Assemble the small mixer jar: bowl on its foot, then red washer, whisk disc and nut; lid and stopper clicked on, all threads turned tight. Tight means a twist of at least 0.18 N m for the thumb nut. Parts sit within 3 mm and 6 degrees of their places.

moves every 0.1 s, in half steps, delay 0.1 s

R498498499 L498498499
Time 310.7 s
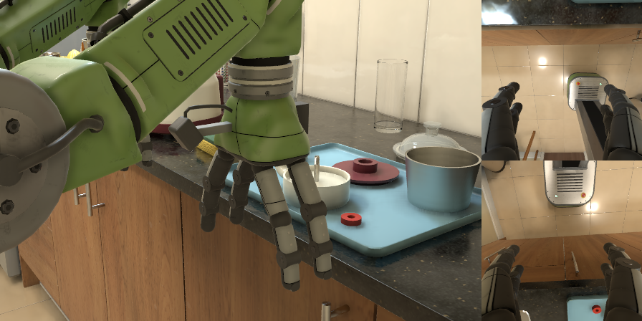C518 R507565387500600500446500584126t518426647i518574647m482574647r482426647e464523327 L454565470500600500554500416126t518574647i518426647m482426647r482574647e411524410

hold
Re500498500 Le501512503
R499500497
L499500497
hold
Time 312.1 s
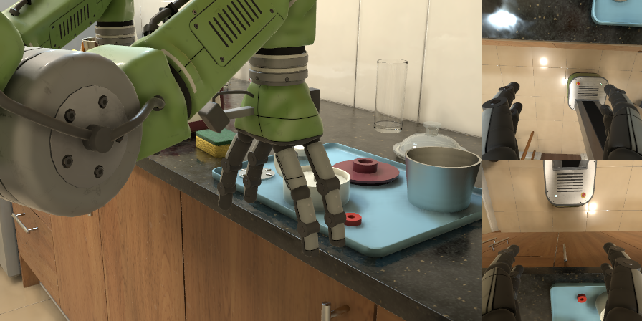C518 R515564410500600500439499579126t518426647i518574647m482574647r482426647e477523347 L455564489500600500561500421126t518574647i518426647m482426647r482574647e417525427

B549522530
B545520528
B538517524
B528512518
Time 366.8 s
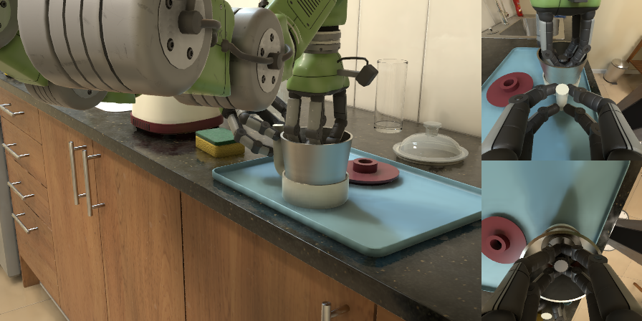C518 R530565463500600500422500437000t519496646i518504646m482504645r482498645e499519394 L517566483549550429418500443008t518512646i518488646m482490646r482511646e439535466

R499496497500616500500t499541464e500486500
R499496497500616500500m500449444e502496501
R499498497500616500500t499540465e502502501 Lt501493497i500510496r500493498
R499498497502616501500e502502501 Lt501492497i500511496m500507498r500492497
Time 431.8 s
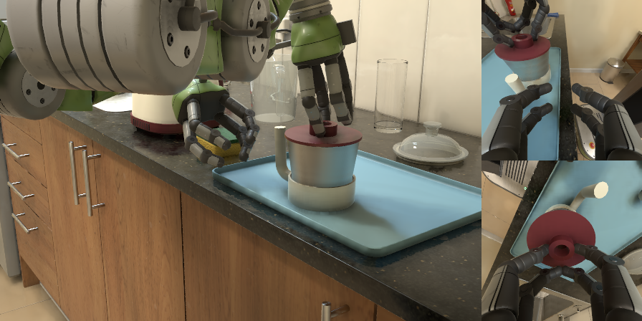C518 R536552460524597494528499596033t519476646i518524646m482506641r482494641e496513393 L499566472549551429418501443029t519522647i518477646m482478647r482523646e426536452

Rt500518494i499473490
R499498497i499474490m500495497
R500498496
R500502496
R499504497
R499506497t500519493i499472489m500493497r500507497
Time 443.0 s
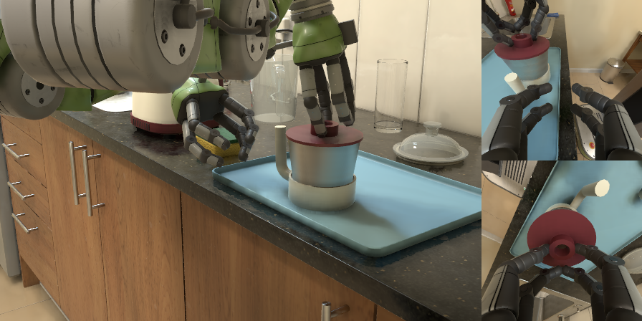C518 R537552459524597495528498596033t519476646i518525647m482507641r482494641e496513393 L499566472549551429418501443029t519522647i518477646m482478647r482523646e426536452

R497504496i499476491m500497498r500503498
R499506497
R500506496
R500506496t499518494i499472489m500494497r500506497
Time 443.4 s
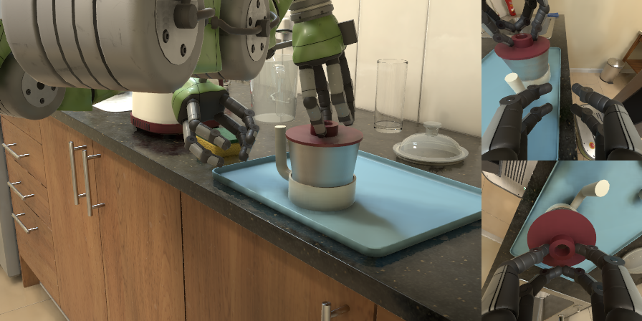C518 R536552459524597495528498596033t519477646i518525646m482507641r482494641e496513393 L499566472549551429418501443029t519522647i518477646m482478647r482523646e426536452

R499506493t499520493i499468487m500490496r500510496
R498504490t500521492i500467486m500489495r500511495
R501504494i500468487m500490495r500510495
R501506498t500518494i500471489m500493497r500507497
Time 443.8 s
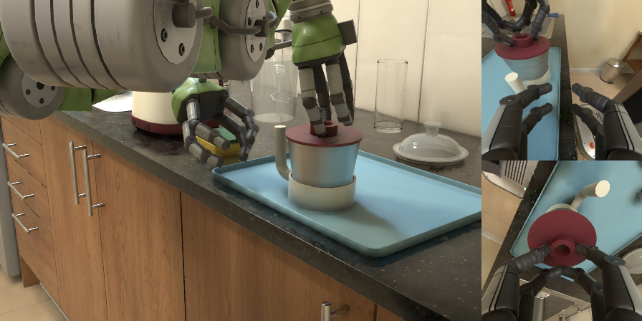C518 R536552459524597495528498596032t519477646i518525646m482506641r482495641e496513392 L499566472549551429418501443029t519522647i518477646m482478647r482523646e426536452

Rt500516495i500473491m500496498r500504498
R500506496t500514496i500475492m500497499r500503499
R500508496t500513496i500476492m500498499r500502499
Ri500478493m500499500r500501500
Rt500512496i500479493m500500499r500500499
Rt500511497m500501500r500499500
hold
R500510496t500515495i500473490m500495498r500505498
R502516496496500500500t500518494i500469488m500491496r500509496
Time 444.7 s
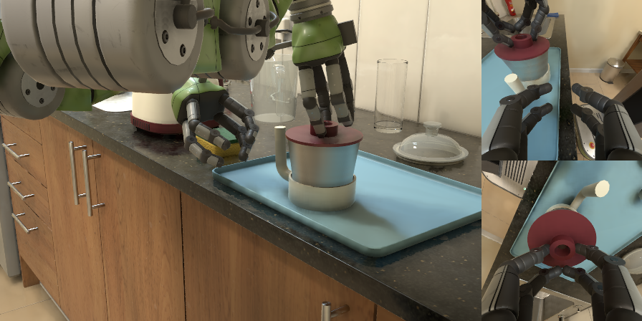C518 R536552459524597495528498596033t519477646i518526647m482507641r482493641e496513393 L499566472549551429418501443029t519522647i518477646m482478647r482523646e426536452

R502520496m500490496r500509496e502514508
R500526496i500471489m500492497
R500532496497498501500i500472490m500494497r500506497
R500536496t500517494i500473491m500495498r500505498
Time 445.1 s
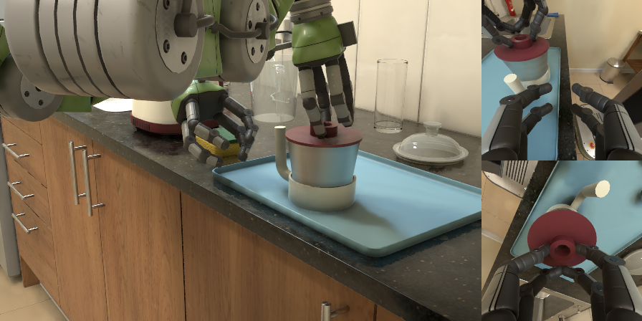C518 R536553459523597494528499596033t519477646i518525646m482506641r482494641e496514394 L499565472549551429418501443029t519522647i518477646m482478647r482523646e426536452

R501538494
Rm500494497r500506497
Rt500521492i500467487m500489494r500511494
Rt500524490i500463484m500485491r500515491
Rt500526489i500460482m500483490r500517490
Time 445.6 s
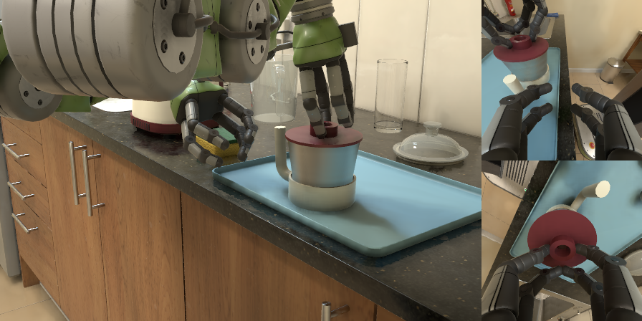C518 R536553459522597495528499596032t518478645i518526645m482505640r482495640e497514394 L499566472549551429418501443029t519522647i518477646m482478647r482523646e426536452

R500532496t500513496i500479494m500491496r500509496
R500522496t500500501i500500501m500500501r500500501
R500512496t500499501i500501501m500501501r500499501
R500504496t500498500i500502501m500502500r500498500
R500500496t500497500i500502501m500502500r500498500
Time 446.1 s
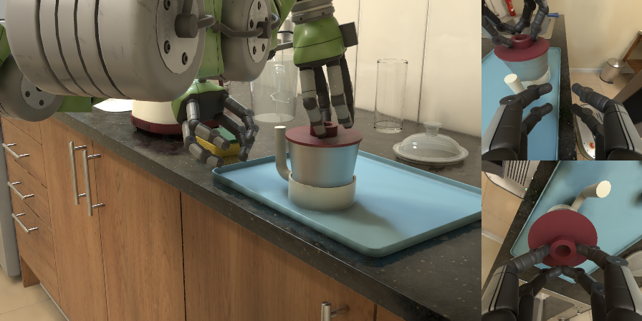C518 R536553459522597494528500596035t518476646i518527645m482507642r482493642e496513394 L499566472549551429418501443029t519522647i518477646m482478647r482523646e426536452

R500500496t500497500i500503501m500503500r500497500
R500500496499500497500t500490501i500510501m500516503r500484503
Rt500491501i500511501m500521504r500479504
Rt500495501i500512501m500520504r500480504
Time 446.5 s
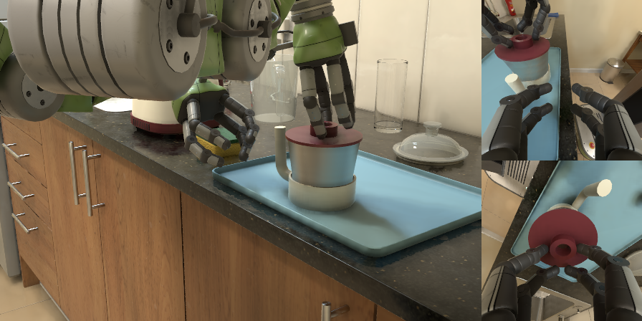C518 R536552459523597493528500596049t518468646i518532646m482519644r482481644e496513394 L499566472549551429418501443029t519522647i518477646m482478647r482523646e426536452

Ri500510500m500513502r500487502
Ri500509500
R498490508500502500500
R495468522501504503500i500505501r500498501
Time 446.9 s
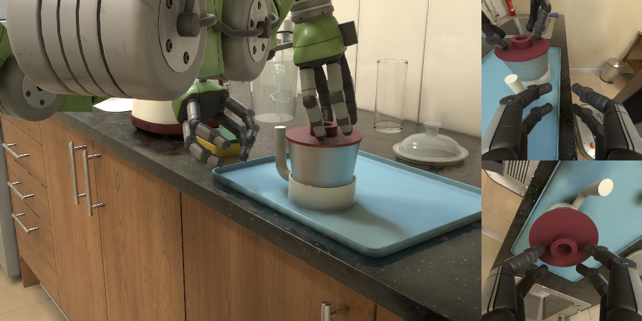C518 R536552459523597493528500596059t518467647i518542646m482532646r482468646e496513394 L499566472549551429418501443029t519522647i518477646m482478647r482523646e426536452

R494452549503512506500t500505500i500494501m500496501r500504501
R494448579505524512500i500488501
R493464598508534518500i500488500r500504500
R493490607513542523500i500497500m500499500
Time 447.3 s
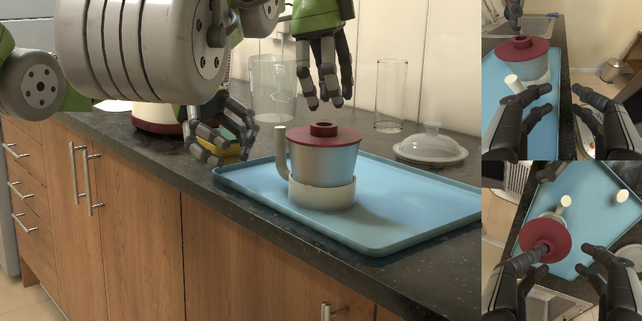C518 R535543475514599493543501590047t518471647i518534647m482528647r482472647e501501409 L499566472549551429418501443029t519522647i518477646m482478647r482523646e426536452

R495524604516546525500t500512497i500486496m500484495r500517495
R493552594520548522500t500501500i500495500m500500499r500501500
R494574583523548521500t500498500m500502500r500498500
R495584574525544518500i500502501m500508502
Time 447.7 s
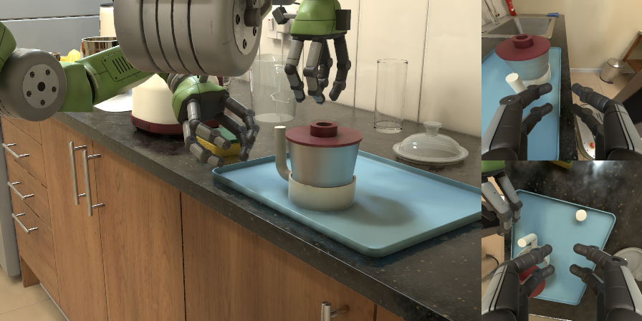C518 R533553496496600502571502570036t518475646i518527646m482524645r482477646e508499423 L499566472549551429418501443029t519522647i518477646m482478647r482523646e426536451

R497578562520536513500
R496564550516524508500
R498542533512514504500
R500522513
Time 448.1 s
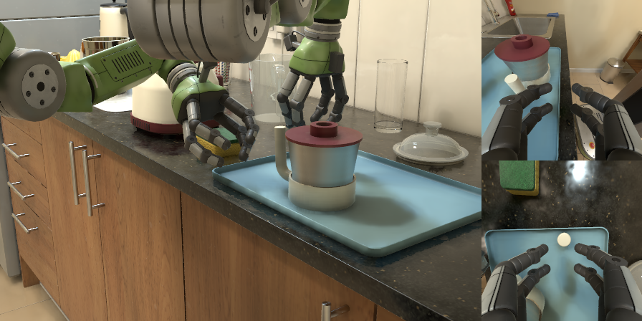C518 R532566507490599513583501555040t518472646i518528646m482528646r482473646e510503427 L499566472549551429418501443029t519522647i518477646m482478647r482523646e426536451

hold
hold
hold
hold
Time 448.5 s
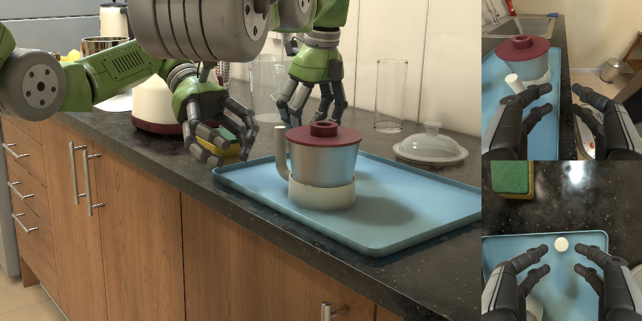C518 R532567508490599514583500555040t518472646i518528646m482528646r482473646e510504427 L499566472549551429418501443029t519522647i518477646m482478647r482523646e426536451

hold
R499526497
R499552497
R500554496
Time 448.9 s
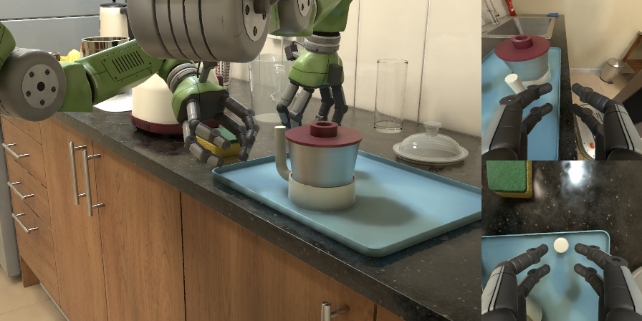C518 R532572508490599514583500555040t518472646i518528646m482528646r482473646e510507427 L499566472549551429418501443029t519522647i518477646m482478647r482523646e426536451

R502538496
R499520497
hold
hold
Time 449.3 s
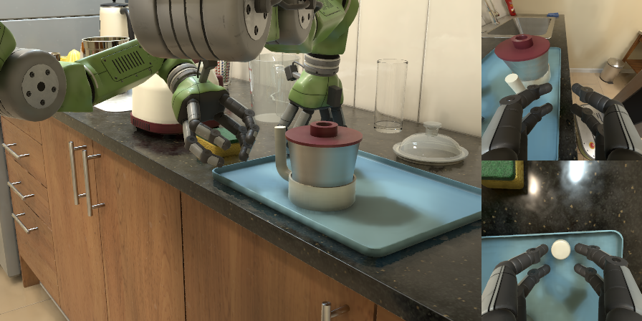C518 R532578508490598514584500555040t518472646i518528646m482528646r482473646e510509427 L499566472549551429418501443029t519522647i518477646m482478647r482523646e426536451

Rt500502500i500498500m500498500r500502500
Rt500508500i500492500m500492500r500507500
Rt500511500i500488500m500488500r500511500
Rt500505499i500492498m500492498r500507498
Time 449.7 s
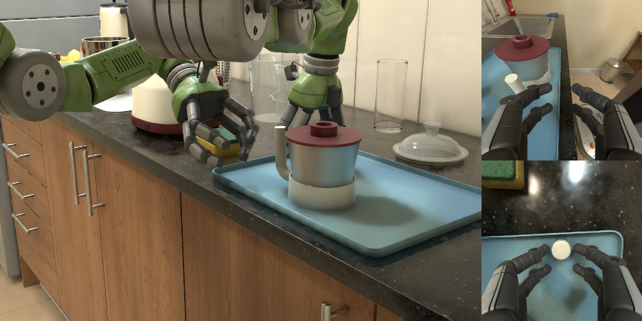C518 R532578508490598514584500555028t518479646i518522647m482522647r482478646e510509427 L499566472549551429418501443029t519522647i518477646m482478647r482523646e426536451

Rt500519492i500472488m500472488r500528488
Rt500534480i500453468m500455469r500545470
Rt500543469i500445453m500451456r500549457
Rt500542470i500446454m500461465r500539466
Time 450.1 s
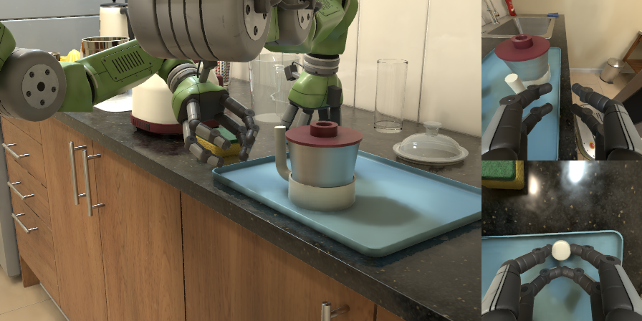C518 R532578508490598514584500555021t518482645i518518645m482505639r482495639e510509427 L499566472549551429418501443029t519522647i518477646m482478647r482523646e426536451

Rt500543470i500445453m500460465r500540465
Rt500541472r500539467
hold
R500494496
R500478491
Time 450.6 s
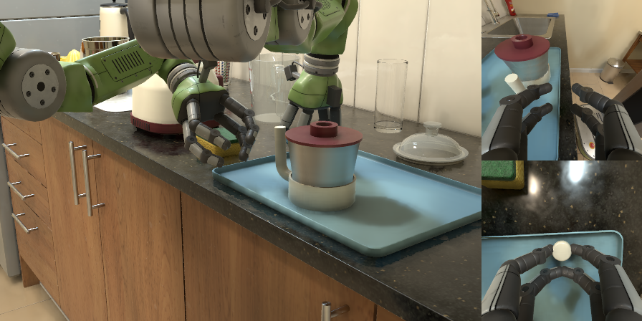C518 R532577508490598514583500555020t518483644i518519645m482504640r482496640e510509427 L499566472549551429418501443029t519522647i518477646m482478647r482523646e426536451

R500456479500502500500r500540465
R499432459500514500500
R497416437500526500500
R496410418500538500500
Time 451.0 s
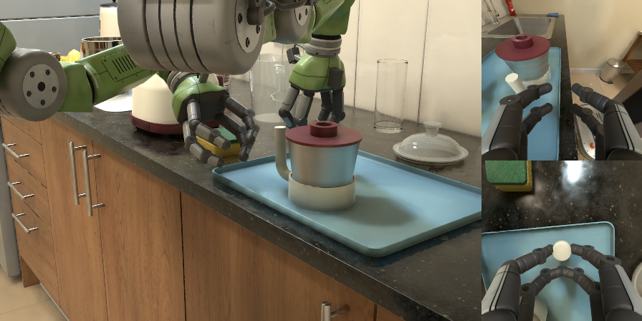C518 R532565501492598516588499547020t518483644i518519645m482504640r482496640e507507419 L499566472549550429418501443029t519522647i518477646m482478647r482523646e426536451

R498414406499546502500e477494424
R499424395499552502500e476510422
R498438388497554501500
R498456381497550501500
